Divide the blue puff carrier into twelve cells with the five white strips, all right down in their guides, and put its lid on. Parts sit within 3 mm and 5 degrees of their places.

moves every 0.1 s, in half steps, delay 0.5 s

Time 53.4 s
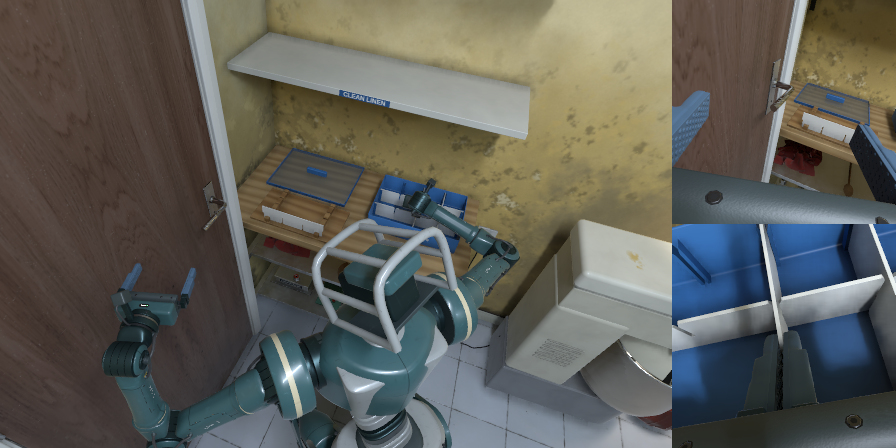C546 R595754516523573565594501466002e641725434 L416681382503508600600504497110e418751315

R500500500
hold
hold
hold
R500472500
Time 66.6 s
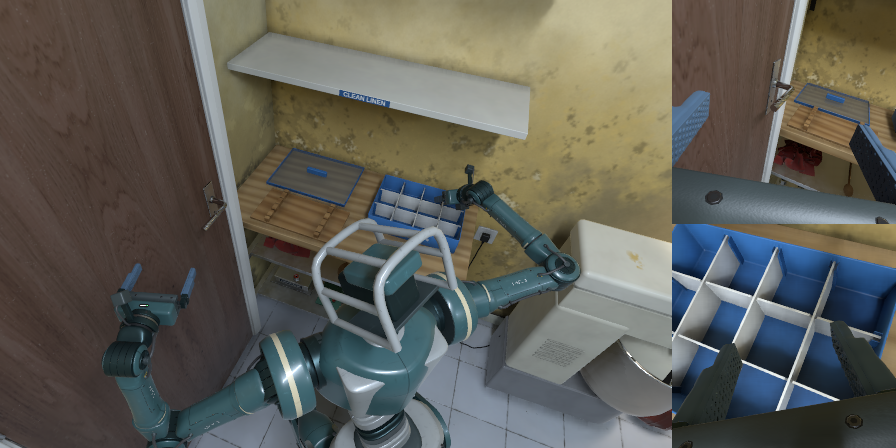C546 R612728502485573567598501521070e660700402 L416681382503508600600504497110e418751315

B530516561
B532518567
B532518568
B532518566
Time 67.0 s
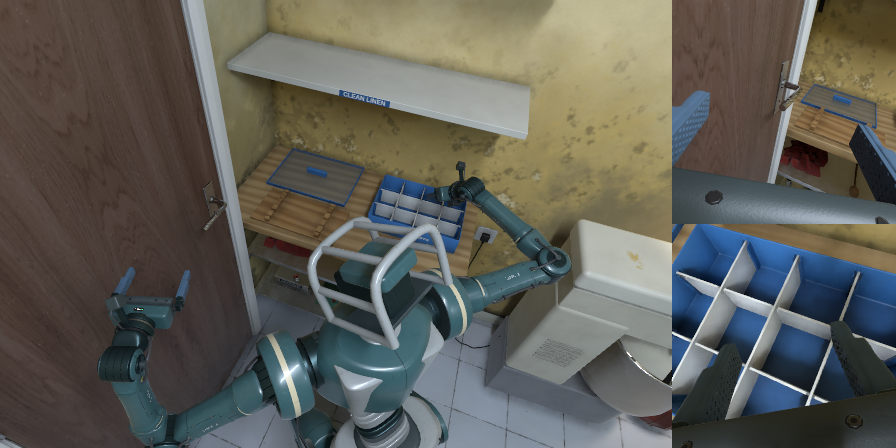C546 R602728507482573566597502525070e656700408 L412681378498508600600504502110e418751313

B529516558
B523513548
B516509535
B510505521
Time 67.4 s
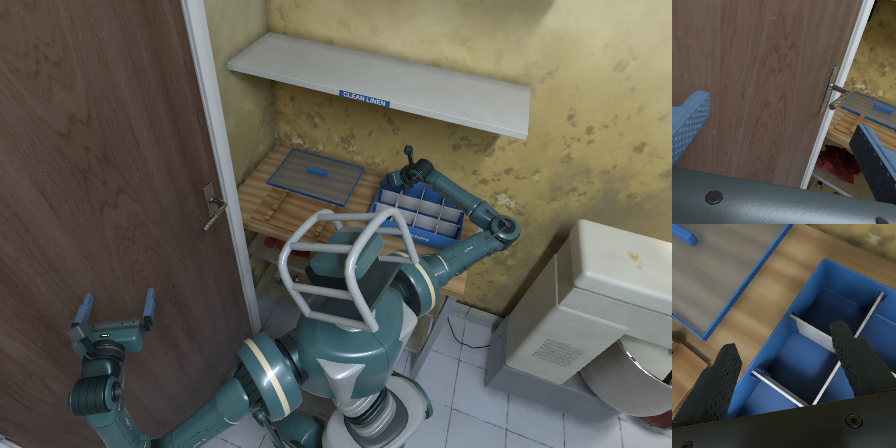C546 R557728525469573561590502543070e632700436 L395681362479508597598504521110e414751299

hold
hold
hold
hold
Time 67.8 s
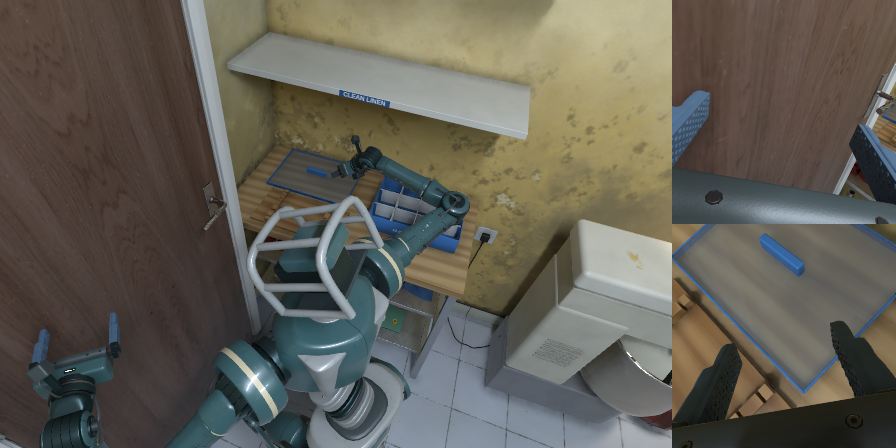C546 R515728533460573555582501558070e602700459 L383682345463508593593504537110e412751285

hold
hold
R491512521500490500494
R480526544500480500485
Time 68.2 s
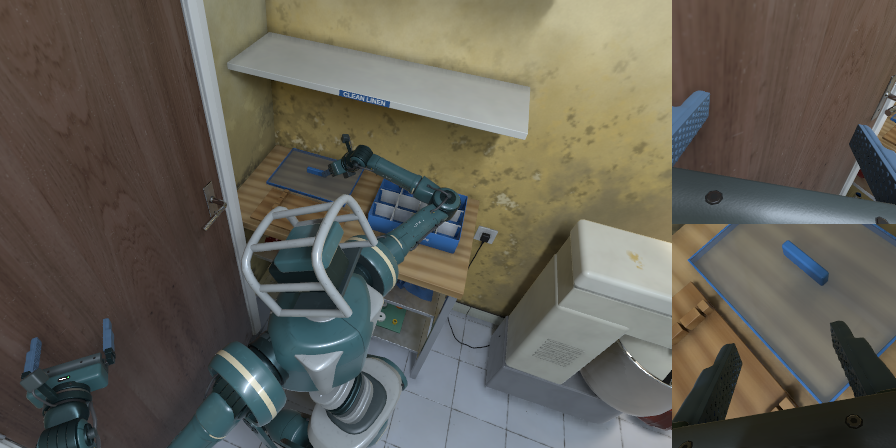C546 R510728533458573554580501560070e595700463 L382681342461507592592504539110e412751283

R471538565500472500500
R466542577500466500490
R465546583502464499500
R465548583502464499497
R466544580502466499500
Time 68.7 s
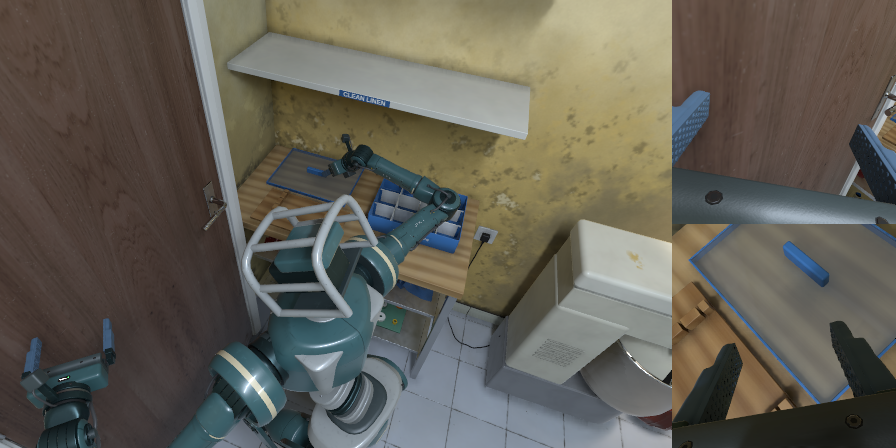C546 R510729535457573553578501562065e595700464 L382681342461507592592504539110e412751283

R467540575501468502500
R472534563501472502500
R479526547502478499500
R488514528502488499500
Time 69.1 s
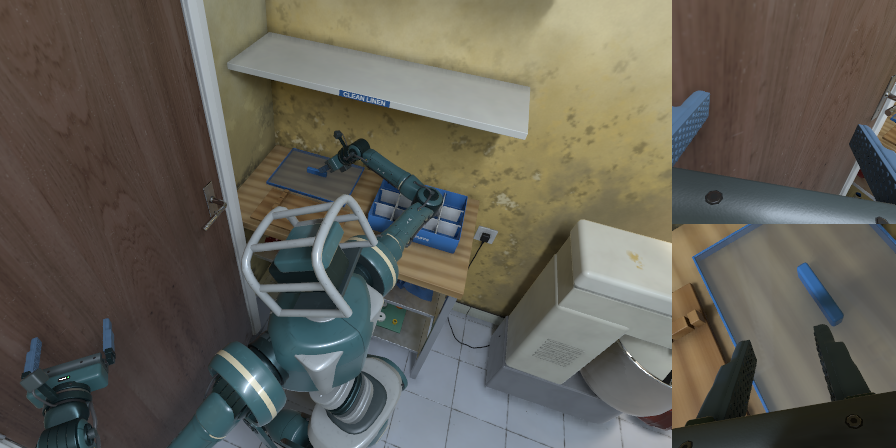C546 R502738551445573542561501579046e584710475 L382681342461508592592504539110e412751283

R494506510
hold
hold
hold
